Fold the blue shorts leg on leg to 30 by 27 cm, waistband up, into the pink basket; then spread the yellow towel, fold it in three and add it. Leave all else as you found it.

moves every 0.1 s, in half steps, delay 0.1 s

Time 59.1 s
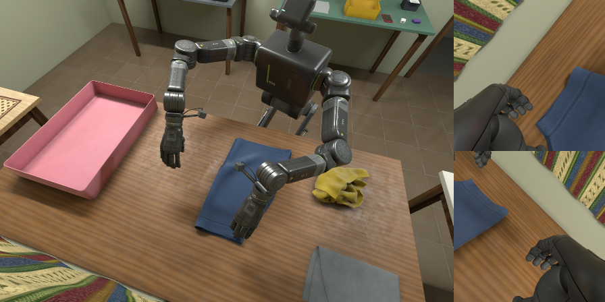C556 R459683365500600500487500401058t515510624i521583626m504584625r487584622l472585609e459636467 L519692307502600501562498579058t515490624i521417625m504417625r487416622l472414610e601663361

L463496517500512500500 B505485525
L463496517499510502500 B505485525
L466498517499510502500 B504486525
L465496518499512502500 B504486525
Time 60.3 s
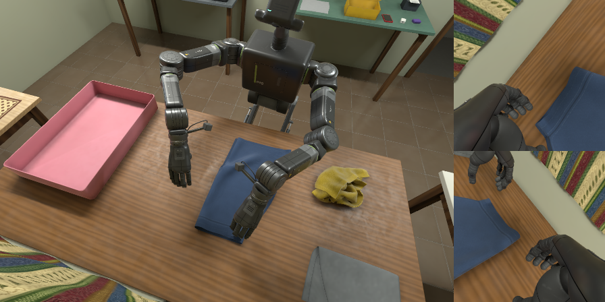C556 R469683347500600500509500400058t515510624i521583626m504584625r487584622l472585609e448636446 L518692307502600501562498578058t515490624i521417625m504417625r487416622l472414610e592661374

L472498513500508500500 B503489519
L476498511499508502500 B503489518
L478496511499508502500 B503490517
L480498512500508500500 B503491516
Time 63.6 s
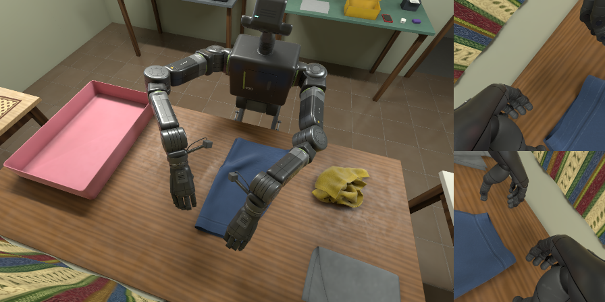C556 R473683327501600500521500402058t515510624i521583626m504584625r487584622l472585609e439636424 L513692298502600501562498578058t515490624i521417625m504417625r487416622l472414610e582659372

hold
R505508494 L502504504500498500500
R511518486 L503510505499496502500
R516530480 L506520505499494502500
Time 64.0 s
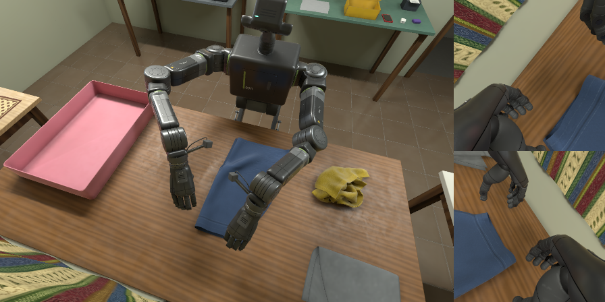C556 R473684327501600500521500402058t515510624i521583626m504584625r487584622l472585609e440637423 L513692299502600501561498579058t515490624i521417625m504417625r487416622l472414610e582660372

R517536473499502502500 L506524505499492502500
R518542471 L506526505500492500500
R519546469 L505528507500490500500
R521546468500502500500 L506528505499490502500
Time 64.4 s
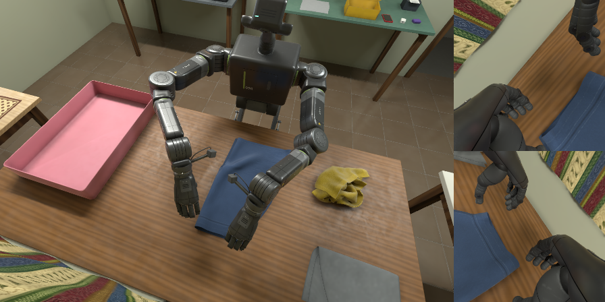C556 R477692321500600500521500402058t515510624i521583626m504584625r487584622l472585609e445642418 L514697299501600501557499582058t515490624i521417625m504417625r487416622l472414610e584664372

R519546467 L505530507499490502500
R518542468 L508528506499490502500
R518540471 L505524507499492502500
R516534477497502500500 L505522507500494500500
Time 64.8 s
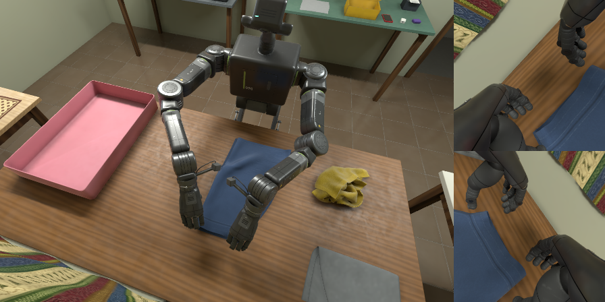C556 R480701314500600501520501402058t515510624i521583626m504584625r487584622l472585609e454648413 L515704300500600500551500586058t515490624i521417625m504417625r487416622l472414610e587668372

R512528482 L503516505500494500500
R506514489 L502510504
R504504498500500500500
hold
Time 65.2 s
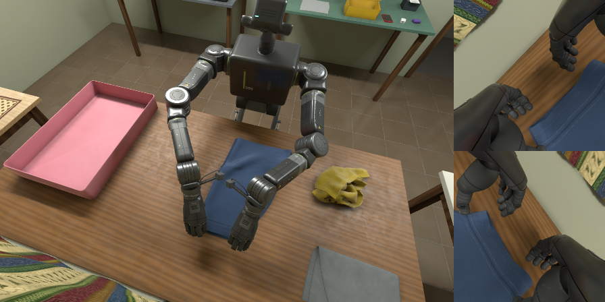C556 R482706311500600500519500402058t515510624i521583626m504584625r487584622l472585609e458651410 L516707300500600500549500587058t515490624i521417625m504417625r487416622l472414610e587670373

hold
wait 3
L503496503
hold
hold
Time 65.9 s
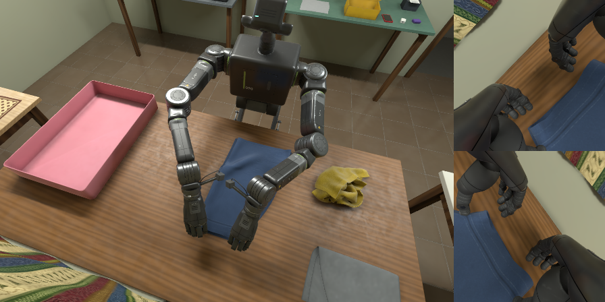C556 R482706311500600500519500402058t515510624i521583626m504584625r487584622l472585609e458651410 L516707300500600500549500587058t515490624i521417625m504417625r487416622l472414610e587670373

L502498501
hold
hold
R504502501502498501500 L503502503
R506508499504496501500 L503506503501500498500
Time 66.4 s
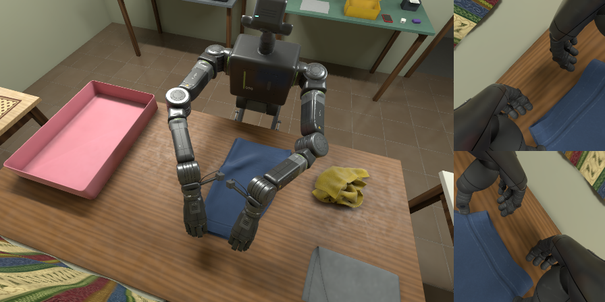C556 R482706311500600500519500402058t515510624i521583626m504584625r487584622l472585609e458651410 L516707300500600500549500587058t515490624i521417625m504417625r487416622l472414610e587670373

R508514499504496501500 L506512502505500497500
R507516498504494501500 L504514501505500497500
R506518499504494501500 L504516501505500497500
R503518503504494501500 L502518501504500498500
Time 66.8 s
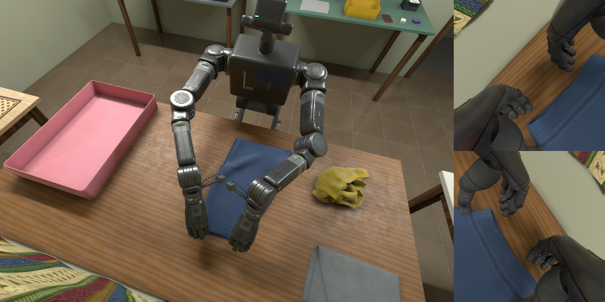C556 R483710310500600504523504403058t515510624i521583626m504584625r487584622l472585609e463654408 L517710300502600503549496587058t515490624i521417625m504417625r487416622l472414610e585670373

R502518504 L502518501
R500518503502500501500 L500518503
R500516503 L500514503
R502512504 L502510504
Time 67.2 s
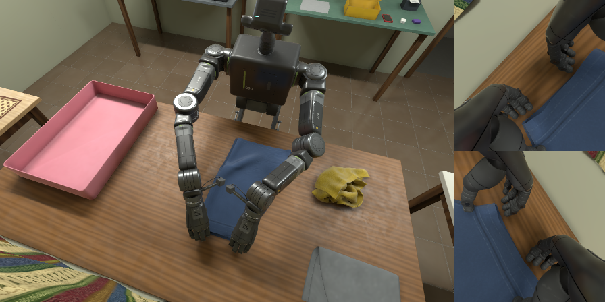C556 R483714310499600505524506403058t515510624i521583626m504584625r487584622l472585609e466656407 L517714300502600505549495587058t515490624i521417625m504417625r487416622l472414610e584671373

L502506504
hold
hold
R500500503
hold
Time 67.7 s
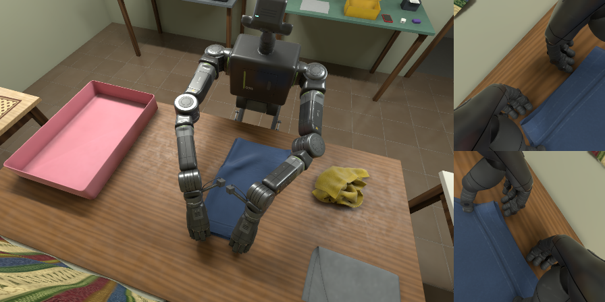C556 R484714310499600505524505403058t515510624i521583625m504584625r487584622l472585609e466656407 L517715300502600504549495587058t515490624i521417625m504417625r487416622l472414610e585672374

hold
Rt500500501
R501500506t500506500i500495500m500495500r500495500l500494500 Lt500494500i500505500m500505500r500505500l500503500
R499500507 L502500504
R498502509t500505500m500495500r500495500 L503500505i500505500m500505500r500505500l500503499
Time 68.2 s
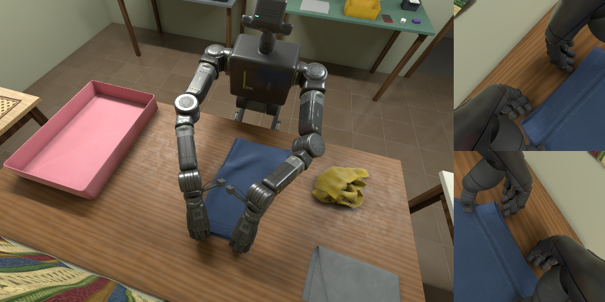C556 R484714310499600505524505403053t515513624i521581626m504580625r487580622l472581609e466656408 L517715300502600504549495587052t515487624i521421625m504420625r487420622l473417610e585672374

Rt500504500i500495500m500495500r500495500l500495500 L505500507t500495500i500505500m500505500r500505500l500503499
R499502507t500504500i500495500m500495500r500495500l501494500 L505500507i500505500m500505500r500505500l500503500
R498502509t500504500i500495500m500495500r500495500 L503500505t500496500m500505500r500505500l500506500
R498502509t501505500i500495500m500495500r500494500l500495500e492494504 L503500505t500496500i500504500m500505500r500505500l500506500
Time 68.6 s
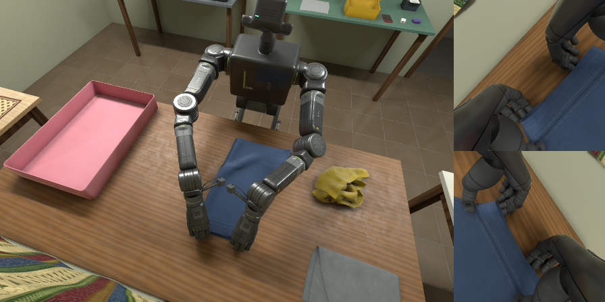C556 R483715311499600505524505403045t514515624i521577626m504574625r487575622l473575609e464656408 L518715301502600505549495587043t515484624i521425625m504425625r487426622l473421609e586673374

R498502509t501505500i500494500m500495500r500494500l500495500 L503500505t500496500i500504500m500505500r500505500
R498502509t501505500i500494500m500495500r500494500l500495500 L503500505t500496500i500504500m500505500r500505500l500505500
R498502509t500505500i500494500m500495500r500494500l500495500 L503500505t500495500i500504500m500505500r500505500l500505500
R498502509t501505500i500494500m500495500r500494500l500495500 L505500507t500495500i500505500m500505500r500505500l500505500
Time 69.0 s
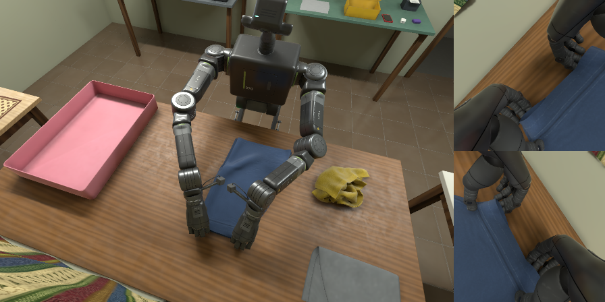C556 R483714312499600505524505403036t514519624i521571626m504568625r487567622l472569609e462655409 L518715302502600505549495587036t515481624i521429625m504431625r487432622l472428609e587673373

R498502509t501505500i500493500m500495500r500494500l500495500 L505500507t500495500m500505500r500505500l500505500
R497502507t501505500i500493499m500495500r500494500l500495500 L503500505t500495500i500505500m500505500r500505500l500505500
R497502507t501506500i500492499m500495500r500494500l500495500 L503500505t500495500i500505500m500506500r500505500l500505500
R498502509t500506500i500492499m500495500r500494500l500495500 L505500507t500494500i500505500m500506500r500505500l500505500
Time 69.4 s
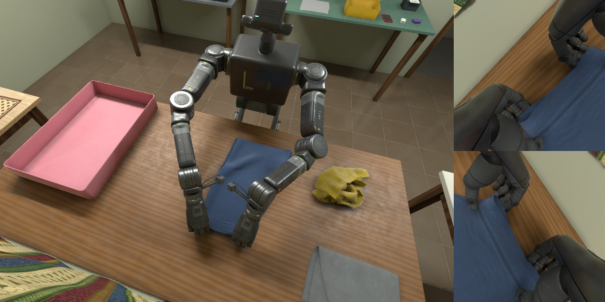C556 R483714313499600505524505403026t515523625i521565626m504563626r487560622l472562609e461654409 L518715303502600505549495587027t515477625i521434626m504436626r487438622l472434609e588674373

R498502509t500506500m500494500r500494500l500495500 L505500507t500494500i500506500m500506500r500505500l500505500
R499502507t500507500i500495500m500495500r500494499l500495500 L503500505t500493500i500506500m500506500r500505500l500505500
R498502506t500507500i500495500m500494500r501493499l500495500 L503502505t500493500i500506500m500507499r500505500l500505500
R497502507t500508500i500494500m500494500r501493499l500495500 L503502505t500492500i500507500m500507499r500505500l500505500
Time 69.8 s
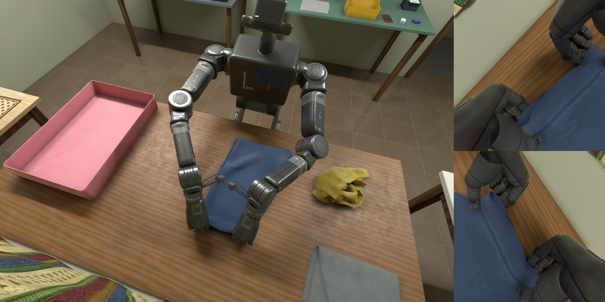C556 R483714314499600505524505403016t515527625i522559626m504557626r487553622l472556609e459654410 L519714304502600505549495587017t515473625i521440626m504442627r487444622l472440609e589674374

R497504507t500507499i499493499m500494499l501495500 L505502507t500496499i500507500m500508499r500505500l500505500
R497504507t500503499i499493499m500493499r500496500l501495500 Li500508499m500507499r500505500l500505500
Ri500493499m500493499r500497500l500496500 Li500509499m500508499r500506500l500505500
Ri500493499m500493499l500497500 Li500509498m500507498l501505500
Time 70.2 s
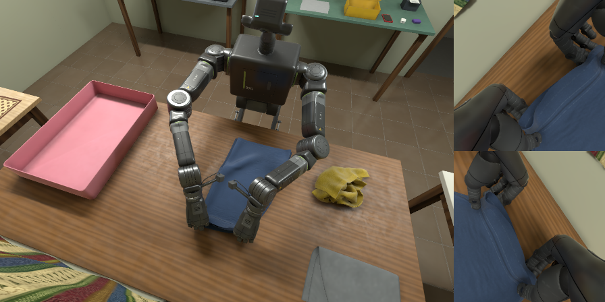C556 R483714314499600505524505403010t515529625i521555626m504553627r488549622l473551609e458654410 L519714304502600505549495587010t515471625i521445626m504447627r487449622l472446609e590675374

Ri500493498m500497498 Ll501505500
Rt500512497m500495497 Lt501479494i499511496m500507496
Rt502530490i498487494m501491495 Lt504462485i497519491m501511494
Rt505544479i497479489m501486492 Lt506452474i497525486m501514491
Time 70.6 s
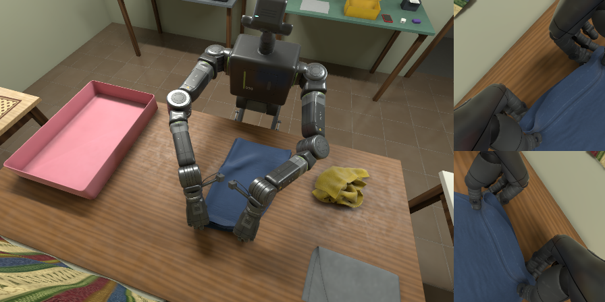C556 R483714314499600505524505403003t516533624i521550625m504551626r488547622l472549609e458654410 L519714304502600505549495587003t516469624i522449626m504451626r487453622l473451609e590675374

Rt505545475i498477487m502485491 Lt506454475
Ri498476487 Li496525487m501514492
Rm500485492 Lm500515492
Ri497474487 Lt506455475i497527486
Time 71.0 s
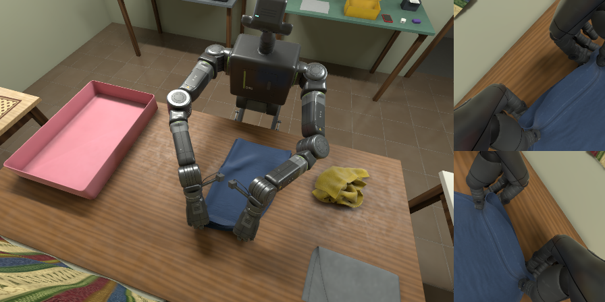C556 R483714315499600505524505403000t517536624i521551625m503548625r488547622l472549609e458654410 L519714305502600505549495587002t515466624i521449626m504451626r487453622l473452609e590675374

Rt505543476
Rt505543475 Lt506454474i497527485m502515491
Ri496473485
Rt505543475i496472485
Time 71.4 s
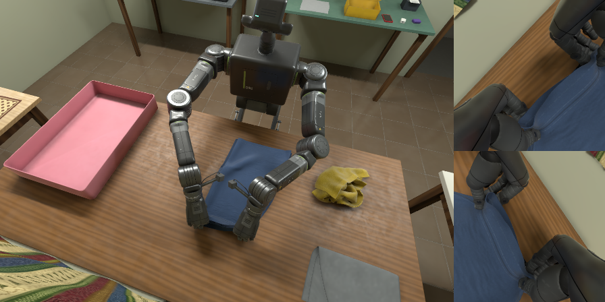C556 R483714315499600505524505403000t517537624i522551626m503547625r488547622l472549609e458654410 L519714305502600505549495587001t515466624i521449626m503451626r487453622l473452609e590675374

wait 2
R499496507497500500500 L507496503497500500500
R501486511494500501500 L509486508494500501500e522498498
R503476518493500502500 L512476514492500501500
R505466522492500501500 L512466517490500502500
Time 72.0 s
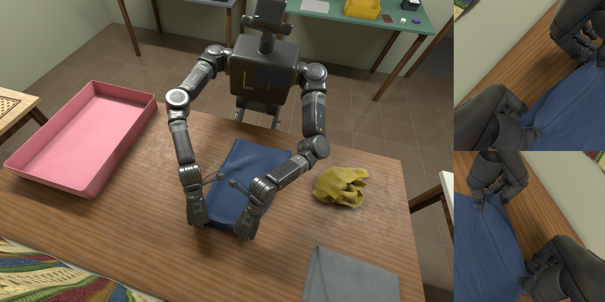C556 R483713315499600503524503403000t517538624i522552626m503547625r488547622l472549609e454652412 L519713305502600503549497587001t515466624i521449626m503451626r487453622l473452609e593675373

R504460527489500501500 L512460523489500504500
R507458529489500501500 L513456526489500504500
R508458532488500503500 L513456531488500506500
R509458533488500503500 L515458533488498506500
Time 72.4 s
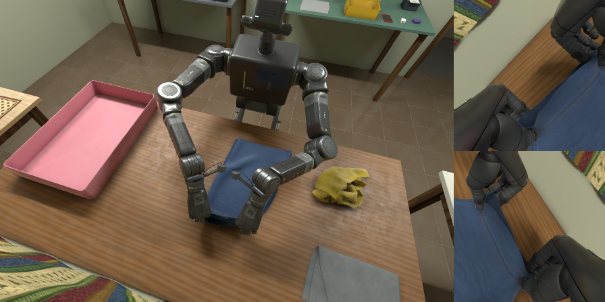C556 R485706320498600496524496403000t517538624i522552626m503547625r488547622l472549609e447646417 L521706309499600496549504587000t515465624i521449626m503451626r487453622l473452609e600675373

R511460537485500503500e466464529 L515460535486498504500
R513460541485500503500e467468528 L517460537486500504500
R513462544485500503500e470472527 L517462539485500506500
R515466542486500504500 L516466541485500506500
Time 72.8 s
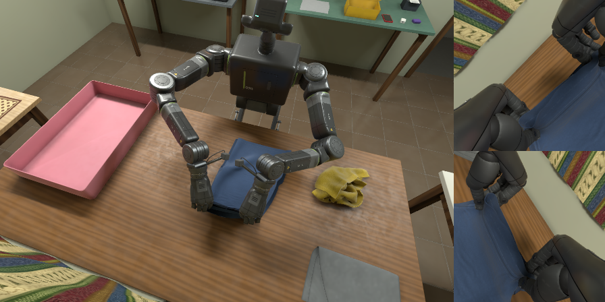C556 R487698326496599486525487404000t517538624i522552626m503547625r488547622l472549609e440640423 L523698316496599486548514586000t515465624i521449626m503451626r487453622l473452609e608677374

R513468541486500504500 L516466541485500503500
R513472541486500504500 L516470541486500504500
R512476540489500504500 L514474540488500503500
R511478537489500504500 L515478535489500504500i496528485
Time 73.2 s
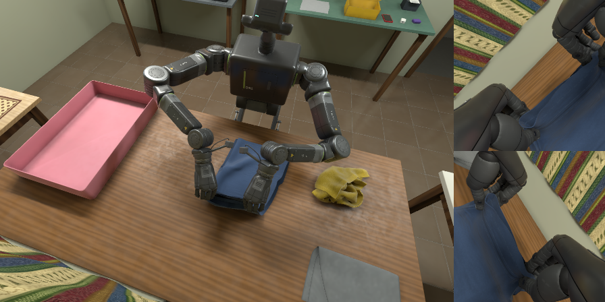C556 R490693334493597476525479406000t517538624i522552626m503547625r488547622l472549609e435638428 L526693323493597477548524585000t515465624i521449626m503451626r487453622l473452609e614678376

R509482533490500502500 L513482531490500502500
R509484527492500504500 L512486527493500502500
R506490518 L506490518
L504494508
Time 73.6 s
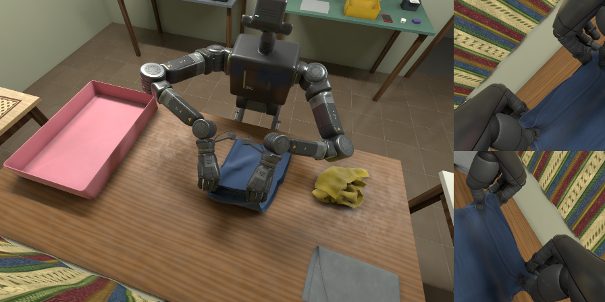C556 R492690339491595471526474407000t517538624i522552626m503547625r488547622l472549609e433638430 L528690329491595471547530583000t516465624i522449626m503451626r487453622l473452609e617679377

L503496503500500500500
hold
hold
L502498501
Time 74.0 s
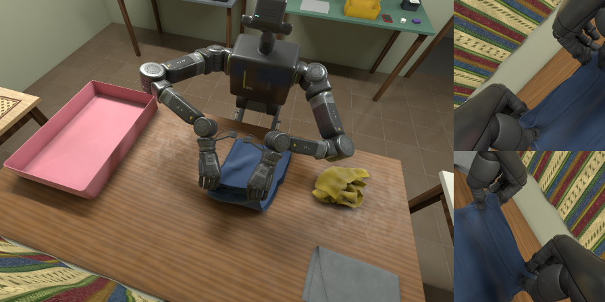C556 R492689339491595471526474407000t517538624i522552626m503547625r488547622l472549609e433637430 L528689329491595471547530583000t516465624i522449626m503451626r487453622l473452609e617679377

hold
B496500500
B485500500
B471500500
B458501500
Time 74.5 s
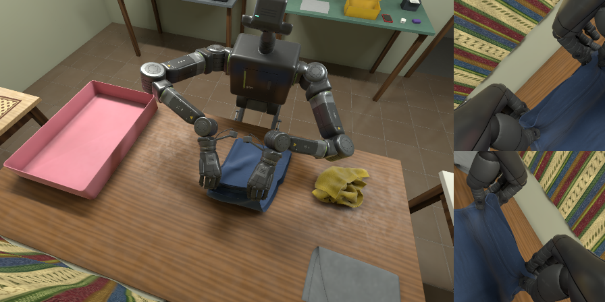C556 R493690344491595471526474407000t517538624i522552626m503547625r488547622l472549609e434637436 L529690334491595471547529583000t516465624i522449626m503451626r487453622l473452609e619679382

B449501500
B441501500
B437501500
B436501500
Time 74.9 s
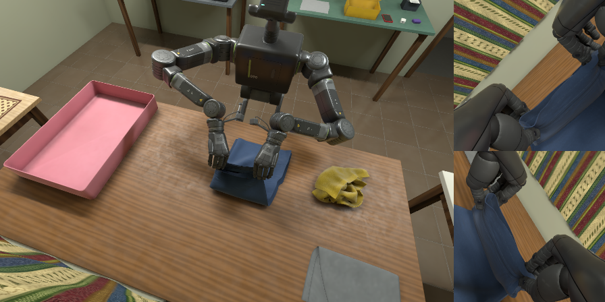C556 R501689368491595470526474407000t517538624i522552626m503547625r488547622l472549609e442637459 L538689358491595471547530583000t516465624i522449626m503451626r487453622l473452609e627679405

B438501500
B444501501
B452501500
B463500500
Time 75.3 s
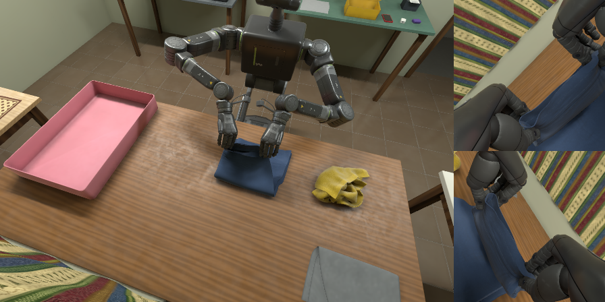C556 R509689392491595470526473407000t517538624i522552626m503547625r488547622l472549609e450637481 L546689381491595470547530583000t516465624i522449626m503451626r487453622l473452609e635679428

B475500500
B488500500
hold
hold
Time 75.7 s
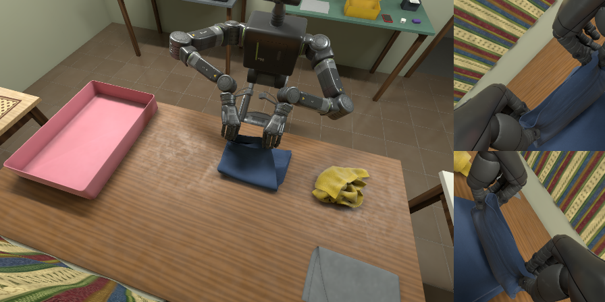C556 R511689398491595470526474407000t517538624i522552626m503547625r488547622l472549609e452638488 L547689388491595471547530583000t516465624i522449626m503451626r487453622l473452609e636679435

hold
hold
hold
hold
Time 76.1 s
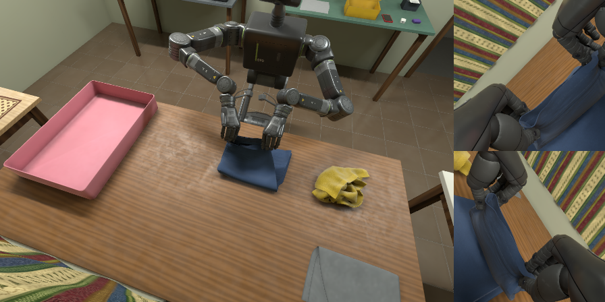C556 R511689397491595471526474407000t517538624i522552626m503547625r488547622l472549609e452637488 L547689387491595471547530583000t516465624i522449626m503451626r487453622l473452609e637679435

hold
hold
hold
R500496503
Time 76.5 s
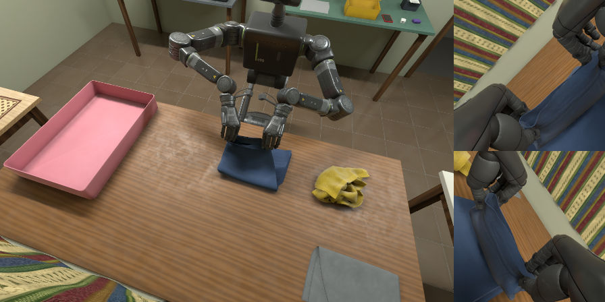C556 R511689397491595471526474407000t517538624i522552626m503547625r488547622l472549609e452637488 L547690387491595471547530583000t516465624i522449626m503451626r487453622l473452609e637679435

R501498506 L501498506
R504502511496500502500 L504502514496500502500
R506508518493500502500 L508508519493500502500
R510512526490500502500 L511512524489500504500
R510514529488500503500 L512512527488500503500
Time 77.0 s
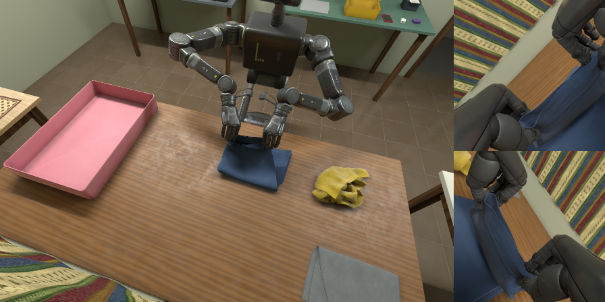C556 R512690399490594468526471408000t517538624i522552626m503547625r488547622l472549609e450639489 L548691389490594468547533582000t516465624i522449626m503451626r487453622l473452609e639681436

R511518532486500504500 L511516532486500504500
R511520534486500504500 L512520533486500504500
R512522536486500504500 L514524534486500504500
R512524536483500505500e496532505 L514524534483500505500
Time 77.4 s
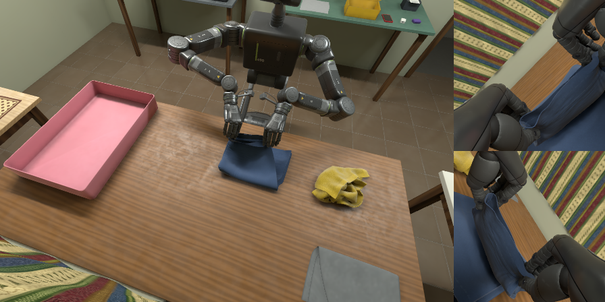C556 R514694405487591460527464411000t517538624i522552626m503547625r488547622l472549609e448646491 L550694395487591459546542579000t516465624i522448626m503451626r487453622l473452609e644686440

R514526534483502505500 L514526534483500505500
R514528534483500505500 L514526534483500505500
R512528533486500504500 L513526531485500503500
R511528532486500504500 L511528532486500504500
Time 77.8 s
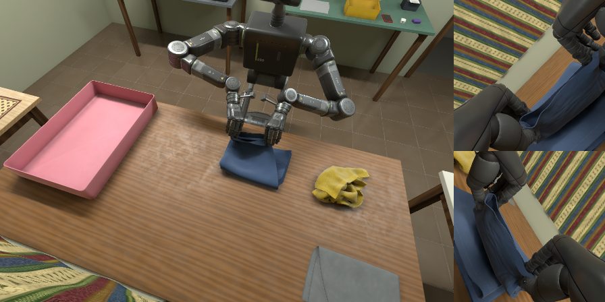C556 R516699410485586451527456414000t517539624i522553626m503547625r488547622l472549609e448651492 L552699400485586451544550574000t516464624i522448626m503451626r487453622l473452609e647690444

R512526530486500504500 L512528530486500504500
R512526527488500503500 L512526527489500504500e522516523
R510526523489500504500 L511524522490500502500
R508524519492500504500 L508522519490500502500
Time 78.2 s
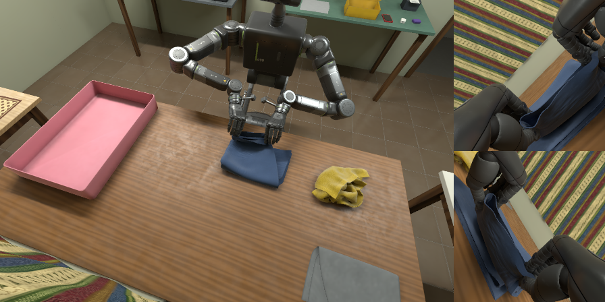C556 R518705416483580443529449419000t517539624i522553626m503547625r488547622l472549609e448660493 L554705405482580443543559569000t516464624i522448626m503451626r487453622l473452609e652695450

R506522518492500504500 L506522518490500502500
R504516514493500502500e503514500 L506514515
L504508508
R502500504
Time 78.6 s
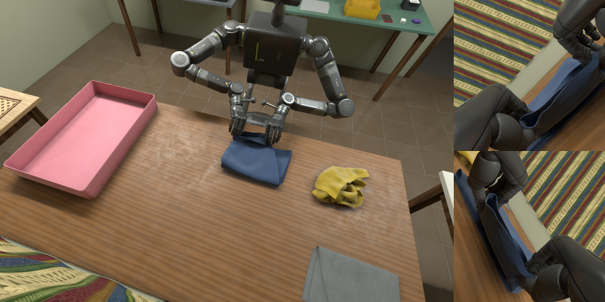C556 R519709419481577439530445422000t517539624i522553626m503547625r488547622l472549609e448663493 L555709408481577439542562566000t516464624i522448626m503451626r487453622l473452609e654698453

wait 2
R499498502
Lt506456475l500499500
Rt502532483i497479490m502495496r499505500l499505501 Lt504466483i497520490m502508494r500495500l499495501
Rt499508496i499498498m500510500r499515501l498515501 Lt501489495i499499499m501492499r499486501l498488501
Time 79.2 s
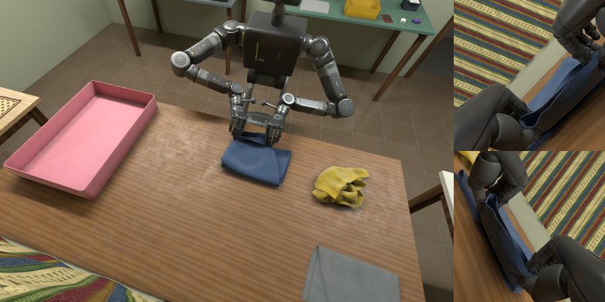C556 R519709419481577439530445422000t517539624i522553626m503547625r487548622l472550610e448663493 L555709408481577439542562566000t516464624i522448626m503450626r487452622l473450609e654698453

Rt498488500i499514499m500523502r499521500l499523501 Lt499509500i499485499m500483499r500483500l499482501
Rt498484501i499517499m500519500l500515500 Lt499513501i499482500m501485499r500483500l500483499
Rt498481502i499517498m501516499r501509499l501506499 Lt499516501i499484498m501485499r501489499l501489499
Rt499491501i500507500m500505499r501504500l502503499 Lt500509501i500493499m501493500l501494499
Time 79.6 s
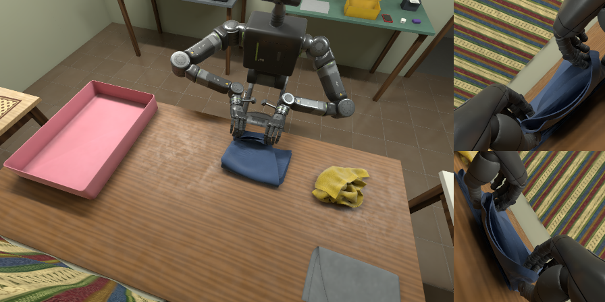C556 R519709419481577439530445422028t515526624i521569625m504569625r487568622l471569610e448663493 L555709408481577439542562566028t515474624i521431626m504433625r487433622l472431609e654698453

Rt500498500m500501500r501502500l501503499 Lt500502500i500500499m500498500
Ri500498500 Lt500499500r500499500
Ri500498500 Lt500492499i500499500m499500500r500502500l500502500
Lt501486498i500502500m500501500
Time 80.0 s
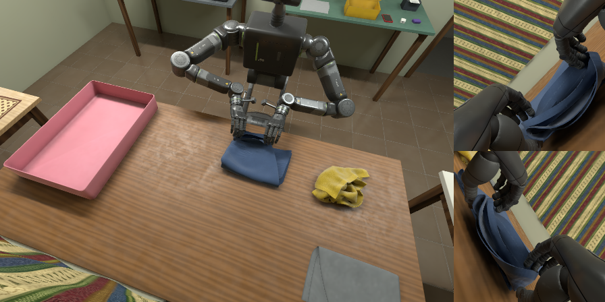C556 R519709419481577439530445422031t515524624i521570625m504570625r488570622l472572609e448663493 L555709408481577439542562566030t515476624i521430625m504430625r488431621l472429609e654698453

Lt502481495i500506499m500503499
Lt502483496i500508499m501504499r500501500l500501500
Lt500493498i500504499r500502500l500502500
Lt499502501i500500501r500503500l500503500
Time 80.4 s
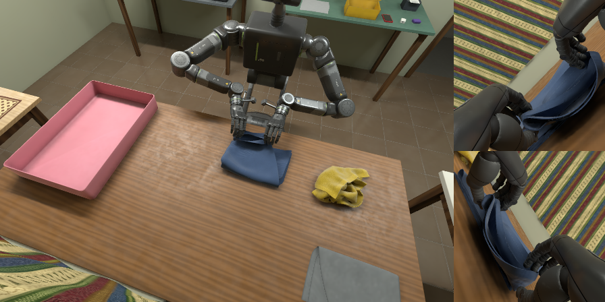C556 R519709419481577439530445422031t515524624i521569625m504570625r488570622l472572609e448663493 L555709408481577439542562566009t517458621i521435624m504433624r488434621l472432609e654698453

Lt499505502m500501500r500503500l500503500
Lt499506503i500498501
L500498500t499505502m500500501r500502500l500502500
Li500499500r500502500
Lm500501501l500502500
